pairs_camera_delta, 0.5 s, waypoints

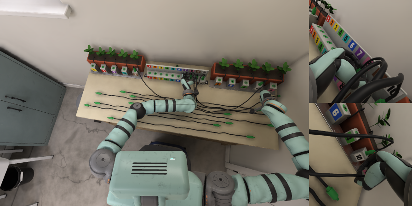R 598 -23 864, 40 23 89, 11 -97 20, 0, tips 14 34 90, 16 41 91, 6 38 52. L 224 -174 928, 62 -74 28, 79 54 -29, 11, tips 14 -23 90, 14 -55 91, 6 -37 62. Base. Camera 940, -10 -27 -96

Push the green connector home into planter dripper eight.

R: position x=-1 y=+1 z=+2 rotation rx=-2.0 ry=+5.0 rz=+2.1 thumb thumb_x=+3 thumb_y=+13 thumb_z=-8 index index_x=+3 index_y=-13 index_z=-10 middle middle_x=+0 middle_y=+0 middle_z=+1 | L: position x=+0 y=+0 z=+0 grip=+1 thumb thumb_x=+0 thumb_y=+0 thumb_z=+0 index index_x=+0 index_y=+0 index_z=+1 middle middle_x=+0 middle_y=+0 middle_z=+0
